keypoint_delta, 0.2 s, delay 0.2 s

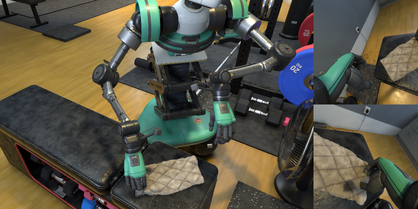R -53 784 566, 4 99 13, 19 12 -97, 29, tips 15 24 124, 21 69 125, 4 69 125, -12 69 122, -28 72 109. L 230 638 668, -8 100 2, -19 -4 98, 52, tips 15 -13 124, 21 -80 125, 4 -80 125, -13 -81 121, -28 -83 109. Camera 1268, 1 59 80, 100 -1 0

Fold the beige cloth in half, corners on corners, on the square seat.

R498502510500500504501501495t500500500i500500500m500500500r500500500l500501500 L500500500500501496499500505t500500500i500500500m500501500r500501500l500501500
